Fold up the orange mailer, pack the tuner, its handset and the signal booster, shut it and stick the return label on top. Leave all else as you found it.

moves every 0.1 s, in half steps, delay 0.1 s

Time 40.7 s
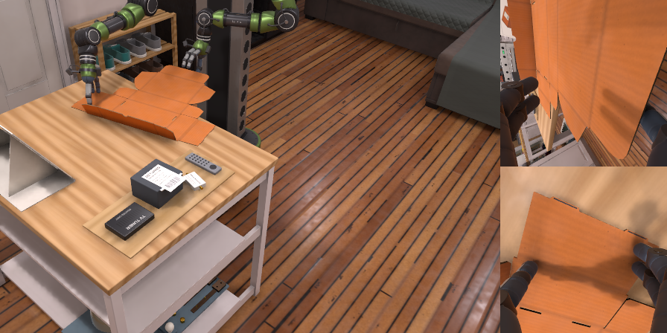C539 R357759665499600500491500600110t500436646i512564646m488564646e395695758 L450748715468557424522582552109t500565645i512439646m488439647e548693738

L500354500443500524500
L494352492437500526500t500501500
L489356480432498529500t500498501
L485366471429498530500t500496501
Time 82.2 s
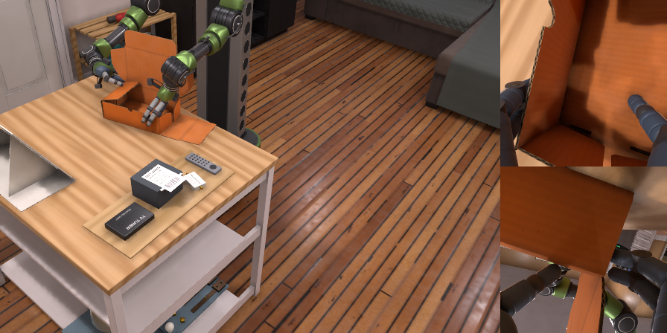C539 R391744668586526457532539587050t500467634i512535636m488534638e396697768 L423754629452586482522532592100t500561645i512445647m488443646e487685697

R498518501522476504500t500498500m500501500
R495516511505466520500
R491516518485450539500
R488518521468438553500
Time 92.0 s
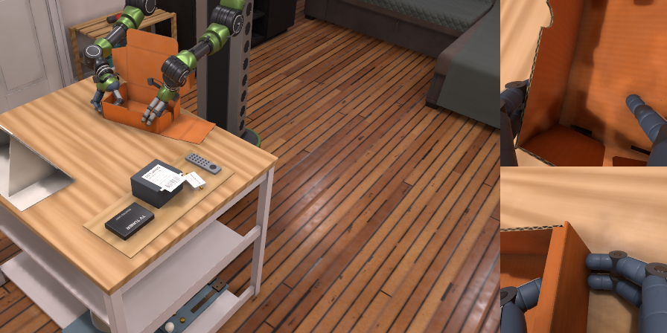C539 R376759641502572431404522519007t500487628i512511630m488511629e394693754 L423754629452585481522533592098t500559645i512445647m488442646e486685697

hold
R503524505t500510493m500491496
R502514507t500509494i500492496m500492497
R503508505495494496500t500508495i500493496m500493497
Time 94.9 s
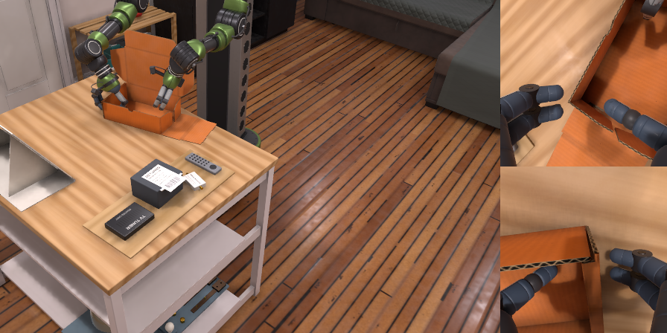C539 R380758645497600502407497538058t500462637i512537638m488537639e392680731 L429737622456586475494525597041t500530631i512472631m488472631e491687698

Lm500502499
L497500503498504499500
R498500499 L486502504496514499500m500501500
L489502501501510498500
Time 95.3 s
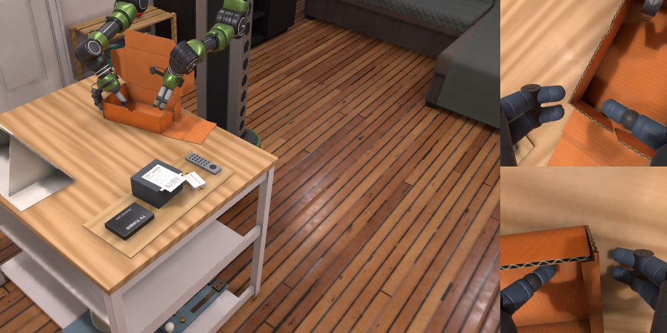C539 R380758645497600502407497538061t500460638i512538639m488538639e392680731 L429737622456586475495525597037t500528630i512473630m488473630e491687698

R503498503504500501500 L528486489514472502500
R511498511508500500500 L577476476532430505500
R517496513510500501500 L621478468545396509500
R518498516510500501500 L642498469551384510500
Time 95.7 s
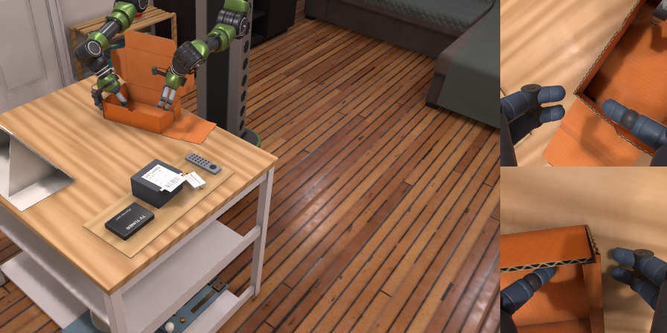C539 R380758646497600505407496538061t500460638i512538639m488538639e392679730 L434735619460588475476516596037t500528630i512473630m488473630e492686697

R514508510 L645524472551380512500
R508518508504500501500 L636546480551380510500
R503522505 L619564490551380510500
R501520504 L599574495551382510500
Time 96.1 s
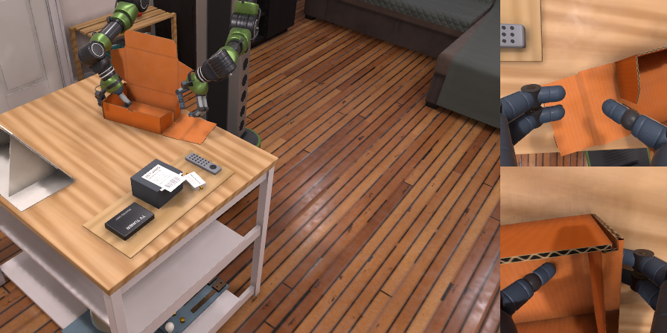C539 R383759647497600508408494538061t500460638i512538639m488538639e393679729 L458739615471593479420488559037t500528630i512473630m488473630e503690701

R499518504 L573572493547388509500
R499520504 L547564488540406507500
L522552488526438505500
L508540494
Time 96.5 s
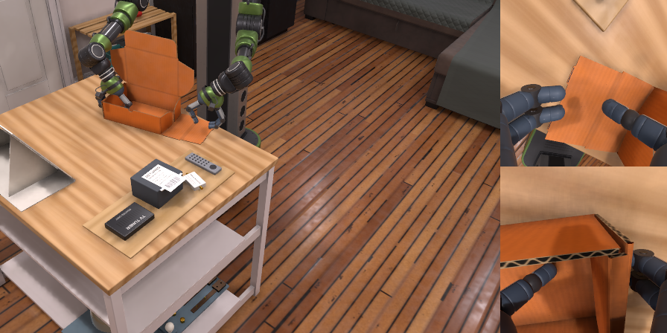C539 R383760647498600507407495537059t500462637i512538639m488538639e392678728 L471751613476596488403475497037t500528630i512473630m488473630e508693706

R496518505t500497502 L501524498
Rt500497503
hold
Rt500496503
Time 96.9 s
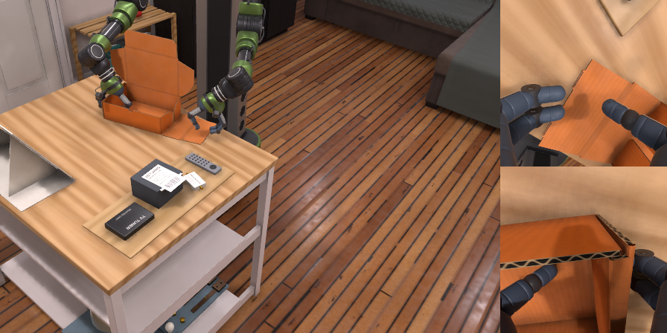C539 R383760647499600507407496537059t500462637i512538639m488538639e392678728 L471755613476596489404475488037t500528630i512473630m488473630e508693706

Rt500496503
Rt500495503
L501514502501498496500
Rt500495503 L504532507501496490500
Rt500495503 L502542509501496488500
Rt500494503 L500540508
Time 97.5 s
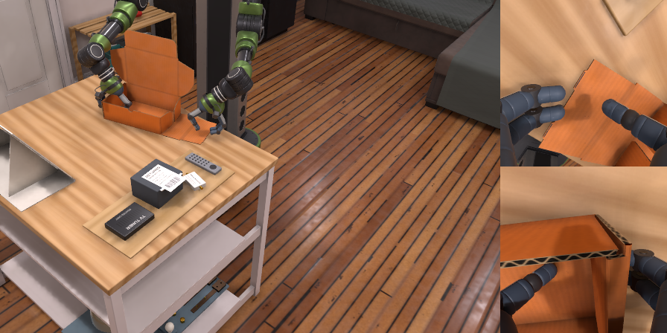C539 R383760647499600507407497537059t500462637i512538639m488538639e392678728 L472757613478597489404477488037t500528630i512473630m488473630e508693706

Rt500494503 L492526506
L486514506
Rt500494503 L479504507
L479502509
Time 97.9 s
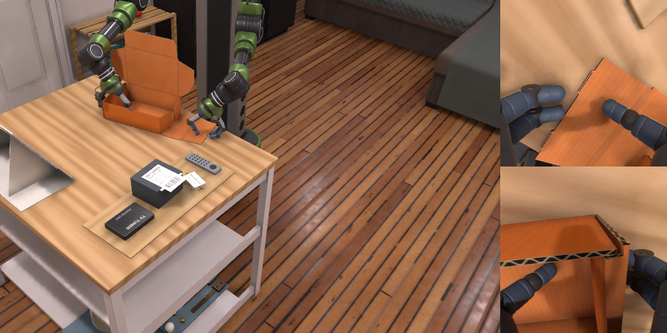C539 R383760647499600507407497537059t500462638i512538639m488538639e392678728 L471762614482598489403480487037t500528630i512473630m488474630e507693706

Rt500493503 L481502507
hold
Lm500504500
Lm500506500
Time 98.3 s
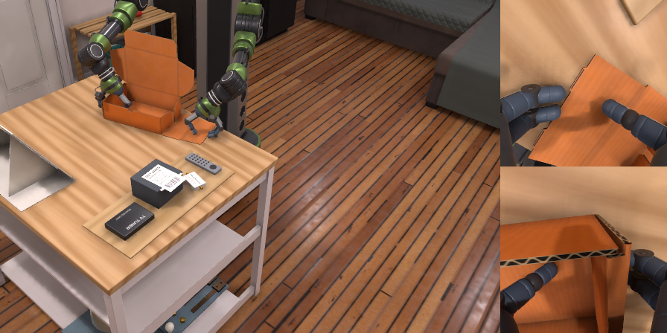C539 R383760647499600507407497537059t500462638i512538639m488538639e392677728 L469762615482598489403481487039t500528630i512473630m488469631e507693707

Rt500491502 Lm500507500
Lm500508500
Rt500491502 L494504507501500504500m500509500
Rt500491502 L496498505500500516500m500510499
Rt500491502 L498492506498500529500m500511499
R499520504t500491502 L496482505497500532500m500512498
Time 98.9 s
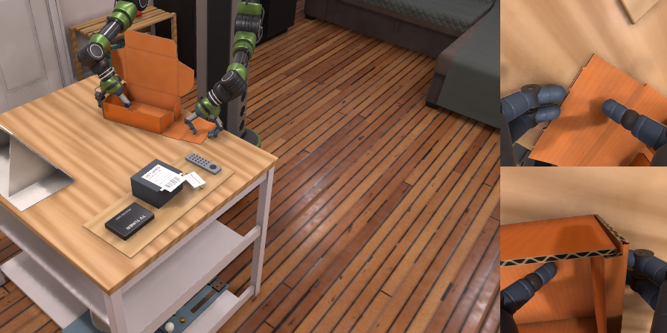C539 R383760647499600507407497537060t500462638i512538639m488538639e392678728 L469761615480597489403479488039t500528630i512473630m488469631e507693707

L494472507496500528500m500513498
Rt500490502 L490462506498500514500m500513497
L483456508500500500500m500514496
L472454511501502488500m500514495
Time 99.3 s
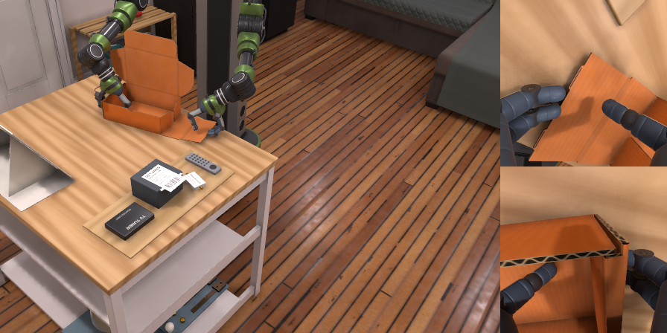C539 R383760647499600507407497537060t500462638i512538639m488538639e391677728 L469757615466593487407464489039t500528630i512473630m488470633e509694708

L463454514502506484500m500514495
Rt500490502 L455458519501512488500m500513496
L455464520501514496500
L465478515
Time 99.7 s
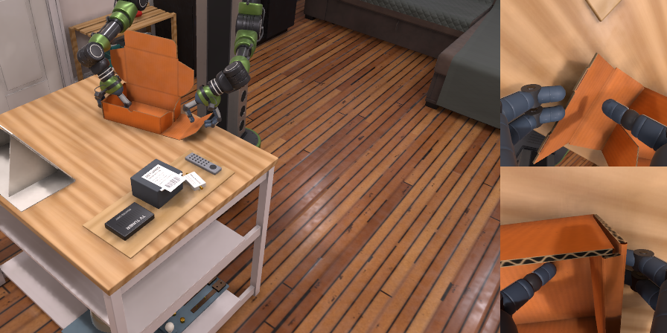C539 R383760647499600507407497537060t500461638i512538639m488538639e391677727 L465749617472595489405471492036t500528630i512473630m488475629e508694710

Rt500490502 Lm500506500
Lm500502501
Lm500499502
Lm500497502
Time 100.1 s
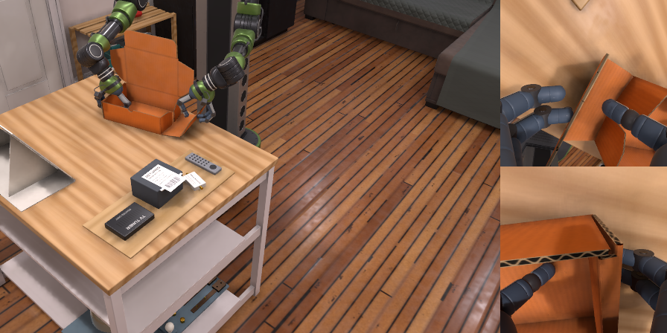C539 R382760647499600507407497537061t500460638i512538639m488538639e391677728 L461747619472595490404471496033t500528630i512473630m488483628e506694710

Lm500496501
Lt500499500m500498501
Rt500492502 L491494504500504508500t500495500i500505500m500500501
L476486512499510518500m500500501
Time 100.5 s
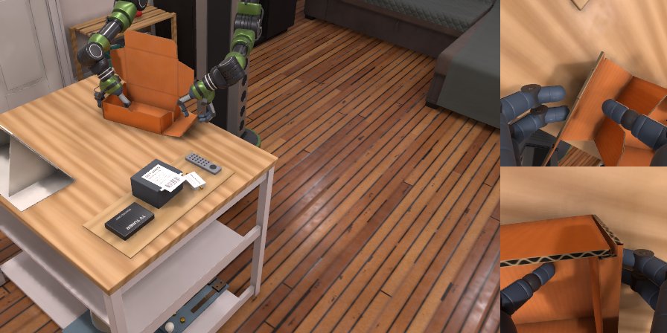C539 R382760647499600507407497537061t500460638i512538639m488538639e391677728 L461747619471595490404471496035t500528630i512473630m488478630e507694710

L464484519499516527500t500495500
L458488524500520531500t500495500i500505500
Rt500492503 L459502522500520523500t500495500i500505500m500501499
L461516520500518508500t500495500
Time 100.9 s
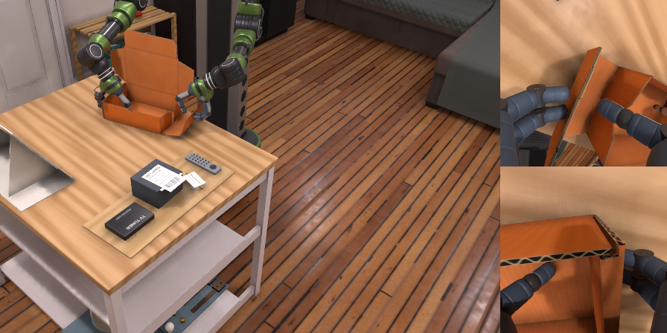C539 R383760647499600507407497537061t500460638i512538639m488538639e391677728 L456744621459591492409460504027t500522630i512478630m488477631e507694710

L464528519498516485500t500495500i500505500m500501499
L468534516498514462500t500495500i500505500
L478532512494512446500t500495500i500505500
L488526507492510440500t500495500i500505500m500501500
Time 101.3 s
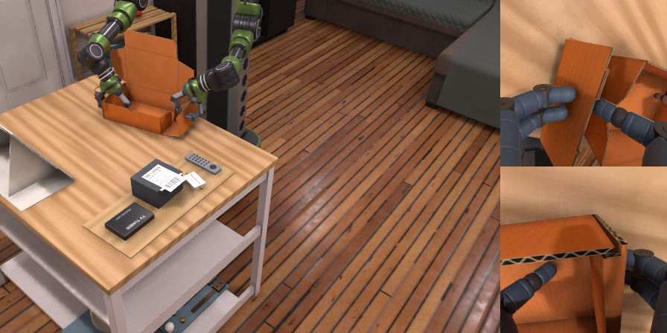C539 R383760647499600507407497537060t500461638i512538639m488538639e392677727 L450748625462592496408462513019t500516630i512484630m488476630e505694708

Rt500491502 L495520503491508443500t500495500i500499500
L500514500492504448500t500495500
Rt500491502 L502508507494502457500t500495500m500499500
Rt500491502 L505500520496500463500t500495500
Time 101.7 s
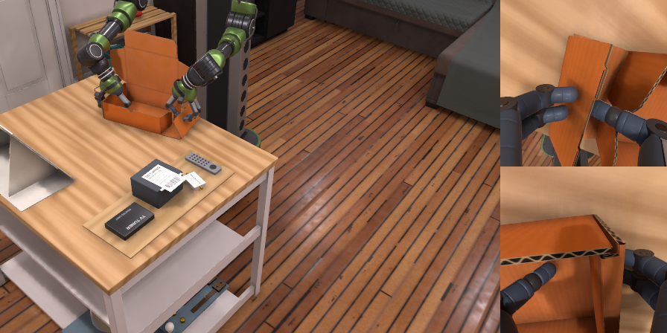C539 R383760647499600507407497537060t500461638i512538639m488538639e392677728 L450752625492599493402494519012t500510630i512484631m488477630e499693707

L504498524499498475500t500499498i500503499m500502499
Lt500499498i500505499m500504499
L500500508t500498497i500507498m500505499
Lt500497498m500504499
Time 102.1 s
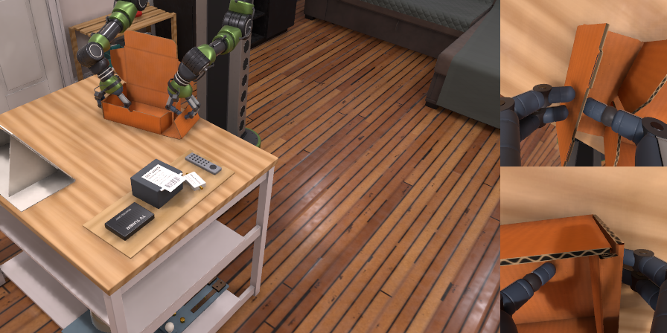C539 R382760647499600507407497537061t500460638i512538639m488538639e391677728 L451751628509599491402511519009t500507628i512483631m488478630e497693709

Lm500503499
Lt500497499i500505498m500503499
Li500506498
Lt500496498m500503499
L498496499i500507497m500504499
L495474503501502504500t500496497
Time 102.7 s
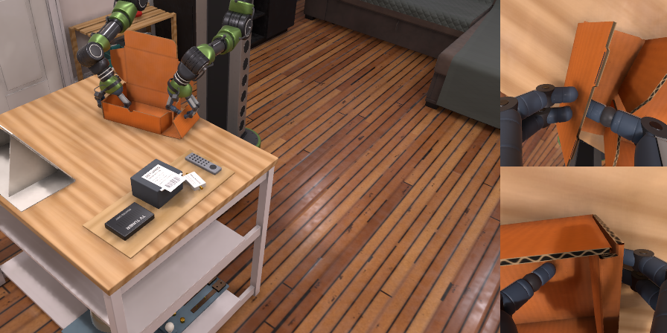C539 R382760647499600507407497537061t500460638i512538639m488538639e391677728 L451751629510599491402511518004t500505627i512486630m488482629e497693709

Rt500492502 L486448504502502509500
L470428512501502511500
L451426519503500511500
L437436524501500511500t500495497
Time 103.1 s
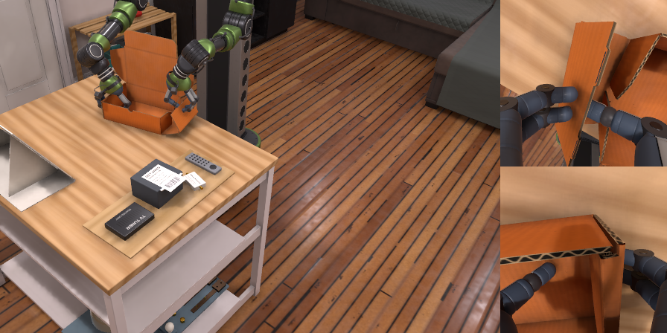C539 R383760647499600507407497537061t500461638i512538639m488538639e391677728 L448743630506599492402507520005t500505628i512486631m488482629e497693709

L435452525502500509500
L439468524
L448482521
L467492514
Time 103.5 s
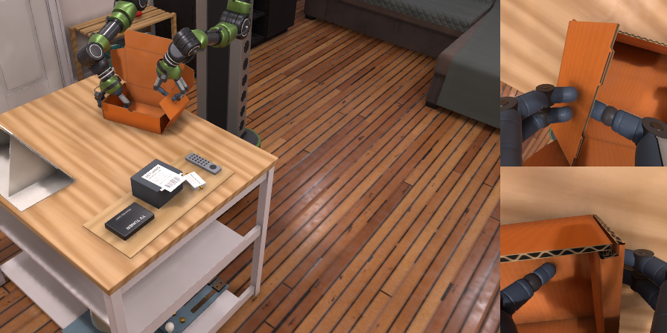C539 R383760647499600507407497537061t500460638i512538639m488538639e392677728 L438735634502600492402504520006t500507629i512485631m488482629e495693709

hold
hold
L498502501
Lt500492494i500507498m500503500
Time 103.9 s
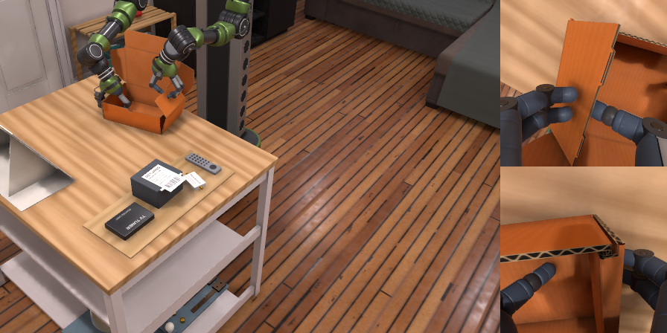C539 R383760647499600507407497537061t500460638i512538639m488538639e392677728 L435734635502600492402504520007t500507630i512486630m488482629e493692709

hold
L508500500502500507500t500496497i500503499m500501500
L523496498504500514500t500501500i500501500m500501500
L543488495504498522500t500502500i500498500m500498500
L555476489505496528500t500503500i500497500m500497500
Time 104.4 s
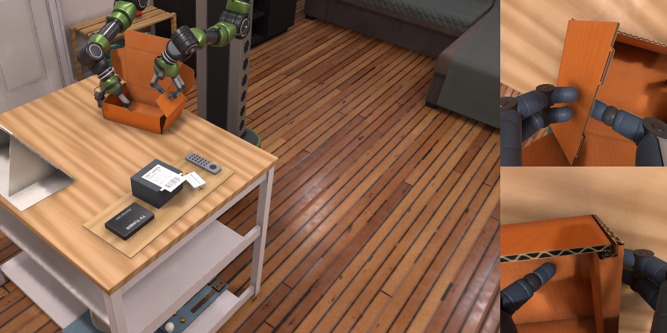C539 R382760647499600507407497537061t500460638i512538639m488538639e392677728 L437734635498600494402500520008t500508630i512486630m488482629e494693710

L566472479505494533500t500504500i500495500m500495500
L575476469506496537500t500513500i500491500m500490500
L585490464508500540500t500517500i500489500m500486505
L594504462508502544500i500493500m500489504
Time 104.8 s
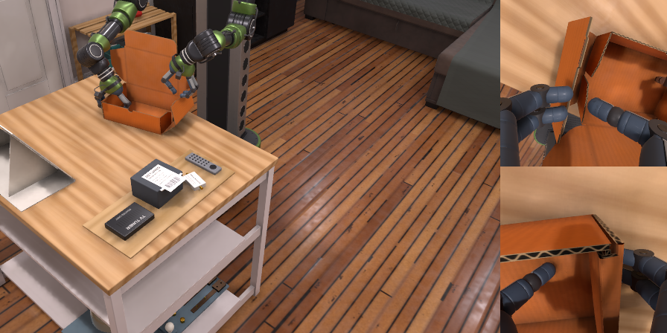C539 R382760647499600507407497537061t500460638i512538639m488538639e391677728 L447730631479598496404480517022t500516630i512479631m488475629e501694711

L597522459508504546500m500496501
L596542461508504546500m500502498
L586564462506504543500m500505498
Rt500493502 L570584464506502537500m500506499
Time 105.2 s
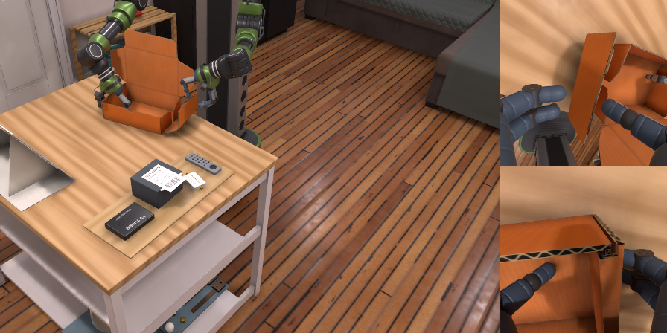C539 R382760647499600507407497537061t500460638i512538639m488538639e391677728 L463734625454589502413455518039t500527630i512474631m488469631e508694708

L546594469505500528500
L517594476503500519500
L489584487503500513500
L468568495502500509500
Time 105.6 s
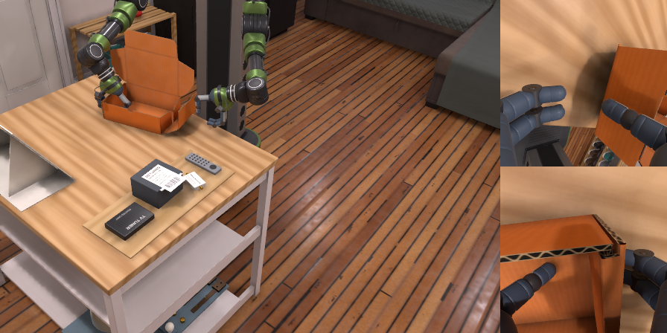C539 R383760647499600507407497537060t500461638i512538639m488538639e392677728 L469748620440580504422440517036t500527630i512474631m488473631e513689698

L452544501499500504500
Rt500492502 L438520505497500503500
L434494506
L436472507499500504500
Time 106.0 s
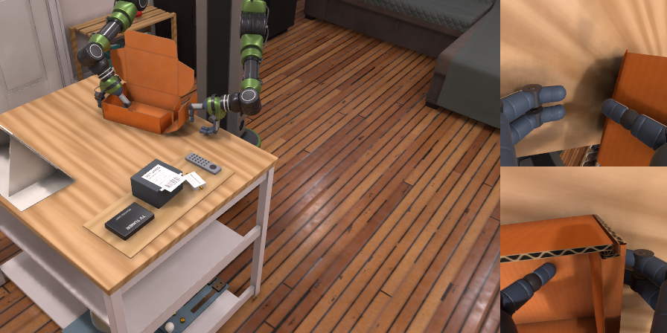C539 R383760647499600507407497537060t500461638i512538639m488538639e392678728 L461755620437578504424437517036t500527630i512474631m488474631e511686692

L440460506498500506500
L442460508498500508500
L437466509498502508500t500501500
L435472511498504506500
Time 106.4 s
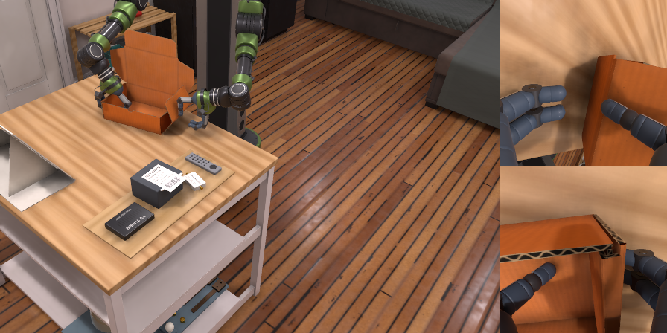C539 R383760647499600507407497537060t500461638i512538639m488538639e392677728 L451749621435576503426435518035t500527629i512474631m488474631e508688696

L435476509498508506500
L440482506496510505500
L445488505496510505500t500502501
L449494504497512503500
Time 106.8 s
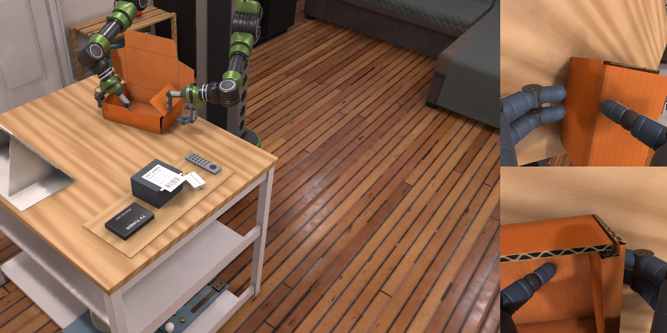C539 R383760647499600507407497537060t500461638i512538639m488538639e392677728 L441745623432574505429433522036t500527629i512474631m488474631e505688696

L453498503497512497500t500502501
L459500499493514488500
L463506498489514478500
L468508497485512471500
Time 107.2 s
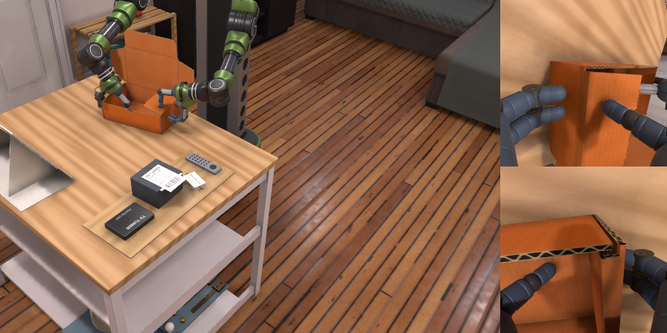C539 R383760647499600507407497537060t500461638i512538639m488538639e392677728 L434745623435575508429436529037t500528630i512474631m488474631e501686693

L476510497486510469500
Rt500492503 L484512498486506469500
L491510495490504476500
hold
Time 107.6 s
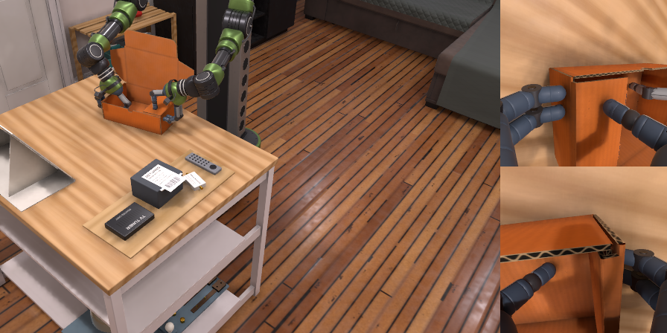C539 R383760647499600507407497537061t500461638i512538639m488538639e392677728 L430746622449586505421452538038t500529630i512474631m488474631e497685692

Lt500499500
hold
hold
L502512501494498492500t500498499m500501499
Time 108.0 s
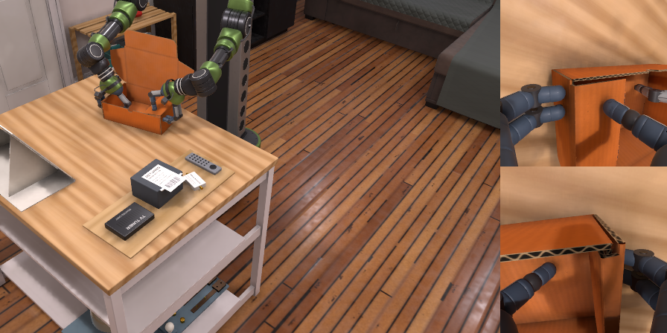C539 R383760647499600507407497537060t500461638i512538639m488538639e392677728 L430747622453588504420455539038t500529630i512473631m488474631e496685693

Rt500492502 L504522501490496483500t500496498i500503499m500503499
L504532499489494474500
L501536496490494468500
Rt500492502 L500540494491494464500t500497500i500502500m500502500
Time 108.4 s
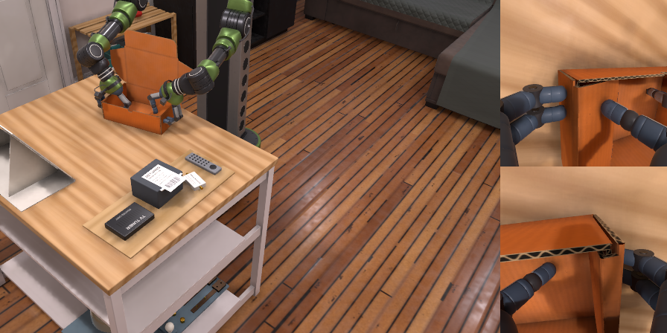C539 R383760647499600507407497537061t500460638i512538639m488538639e392677728 L430750622461592499415465539033t500526628i512475630m488476630e495686695

L498542493491496464500
L498544493494496463500i500502500m500502500
L497544495496496463500t500498500i500502500m500502500
L499540498499496466500t500498500i500502500m500502500
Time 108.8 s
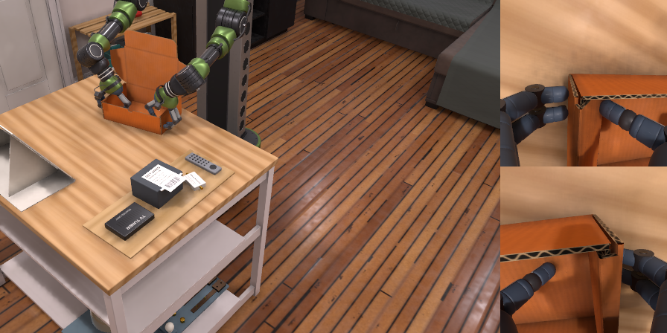C539 R382760647499600507407497537061t500460638i512538639m488538639e391677728 L431757621481598494409485538030t500524628i512477630m488477630e491685695

L500534500500496471500t500497500i500502500m500502500
L500524500500498479500t500496499i500503499m500503499
L502514501t500495499
Li500504499m500504499
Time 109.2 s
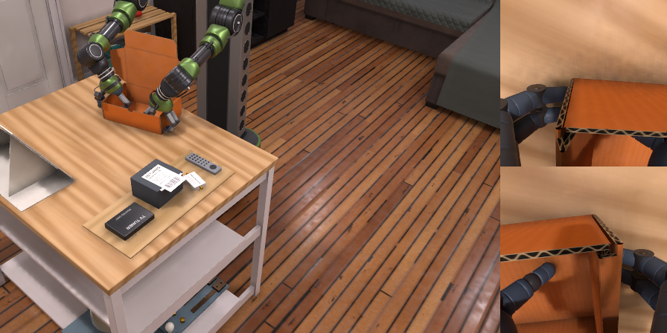C539 R382760647499600507407497537061t500460638i512538639m488538639e392677728 L431762621497600493407500536027t500522628i512478630m488479630e486682692

hold
Lt500498500i500502500m500502500
Lt500500501i500501500m500501500
Rt500493502 Li500500501m500500501
L502506501t500495498i500504499m500504499
L504508499t500493497i500506498m500506498
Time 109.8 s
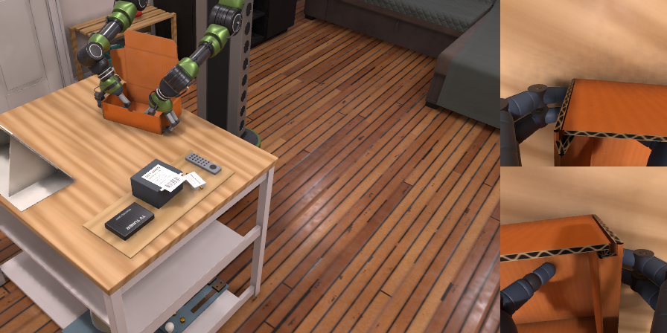C539 R382760647499600507407497537061t500460638i512538639m488538639e392677728 L431762621498600493407501536026t500522628i512479630m488479630e486682692

L507510498t500492496i500507497m500507497
L507508498t500492497i500507498m500507498
Rt500493501 L509506498t500492497
L509504498t500492497i500505499m500505499
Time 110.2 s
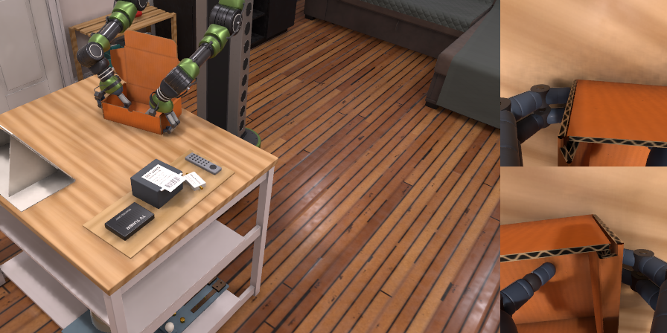C539 R382760647499600507407497537061t500460638i512538639m488538639e392677728 L432763620498600493407501536020t500519627i512482628m488483628e486681691

L509504498t500491496i500505499m500506499
Rt500494502 L509502498t500490495i500505499
L507502498t500489495i500506499m500506499
L507502498t500488495
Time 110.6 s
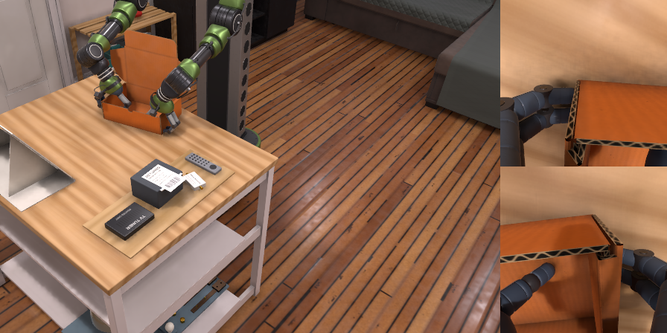C539 R382760647499600507407497537061t500460637i512538639m488538639e392677728 L432763620498600493407501537016t500518627i512485628m488485628e486682691

Lt500488494i500506499m500506499
Rt500495503 L504502499501500502500t500487493i500506498m500506498
Lt500487493i500507498m500507498
Lt500486492m500507497
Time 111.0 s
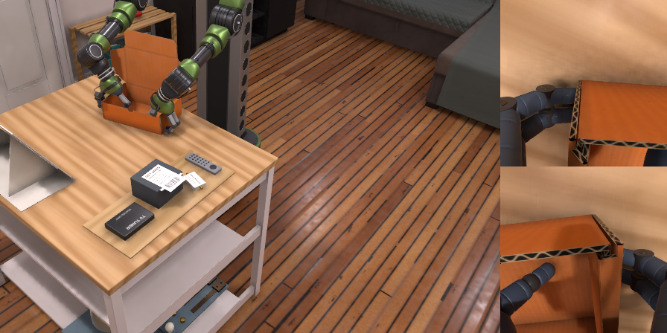C539 R382760647499600507407497537061t500460637i512538639m488538639e392678728 L433763620498600493407501537013t500517627i512486628m488487628e487682691

L504502499i500508497m500508497
Lt500486492m500508497
Li500509497m500509497
L502502499501500504500t500485491
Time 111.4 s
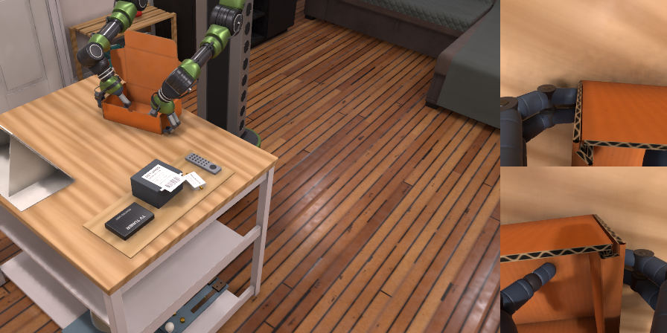C539 R383760647499600507407497537060t500461638i512538639m488538639e392678728 L433763620498600493407501537010t500515627i512488628m488488628e487681691

L500498500503500513500
L500496500504502522500t500484490i500510496m500510496
L500492500506502531500
L502490501507504533500t500483489i500511496m500511496
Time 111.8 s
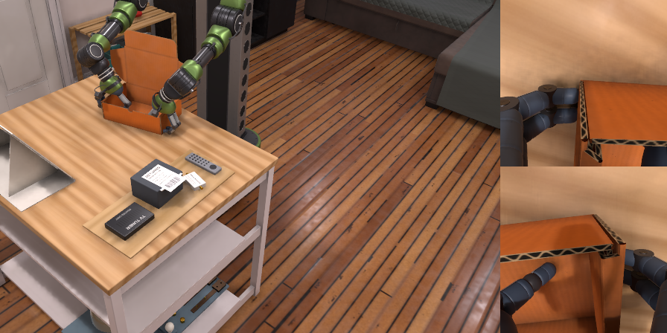C539 R383760647499600507407497537060t500461638i512538639m488538639e392678728 L433763620493600494407496537009t500514628i512488628m488488628e488682691

L502490501507502527500
L500490500505502520500t500483487i500512495m500512495
hold
L498492499
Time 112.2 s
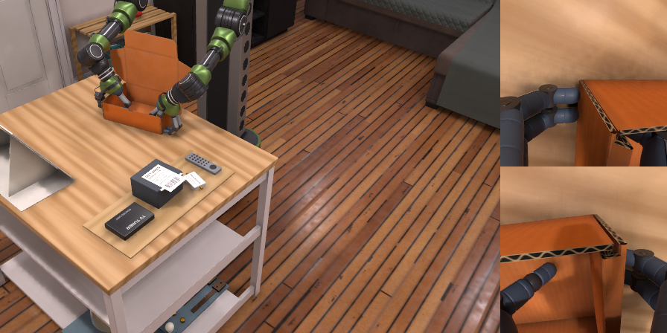C539 R383760647499600507407497537060t500461638i512538639m488538639e392678728 L433762620478598498409481537008t500513629i512488629m488489629e491682690

Rt500493503
hold
Lt500482485
hold
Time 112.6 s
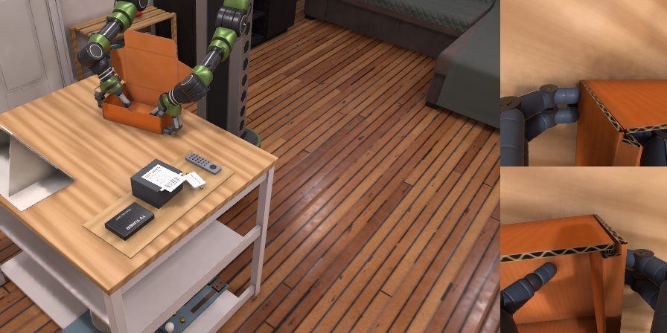C539 R383760647499600507407497537060t500461638i512538639m488538639e392678728 L433762620476597498410479537007t500513629i512489629m488489628e491682690

L498492499484502512500t500484487i500510495m500510496
Rt500492502 L498490499460504524500t500485488i500509496m500509497
L499488502440506535500t500486489m500508498
L501486502428506540500i500509496
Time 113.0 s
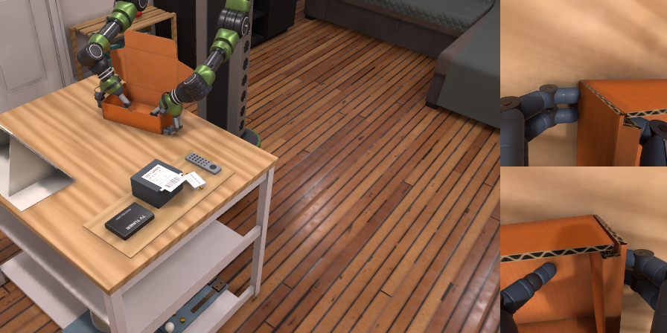C539 R383760647499600507407497537060t500461638i512538639m488538639e392678728 L433762619470594487412477541007t500513629i512489630m488489629e493685694

L501490502433504539500t500487490
L501492502443504532500i500509495
L500498500458504524500
Rt500494502 L500508500470504519500t500488490m500510495
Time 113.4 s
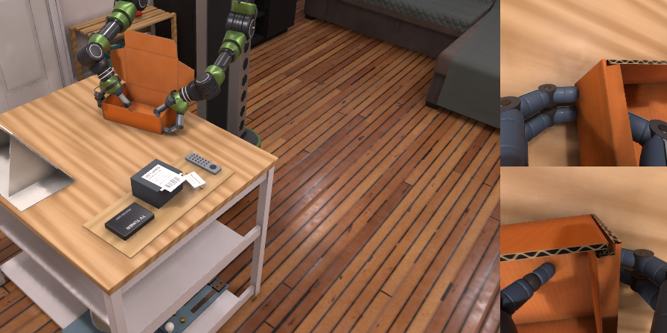C539 R382760647499600507407497537061t500460638i512538639m488538639e392677728 L432760619453577457417478550008t500512628i512487631m488487631e500694710

L502518501480504513500t500489491
L503528505485506510500t500490492
Rt500495502 L503532505t500491494m500511494
L503536505
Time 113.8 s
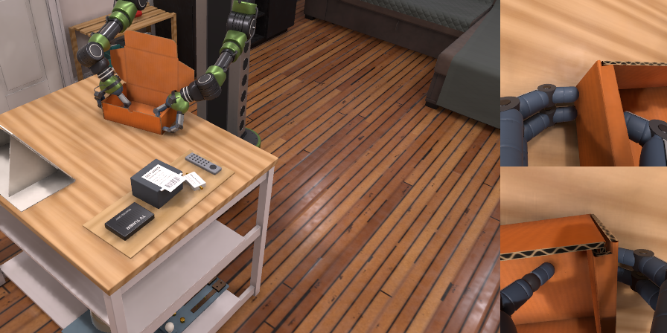C539 R382760647499600506407497537062t500459638i512538639m488538639e391677727 L432759618452573452417479551007t500511627i512487631m488487631e501695712

Rt500496502
hold
hold
Rt500497501
hold
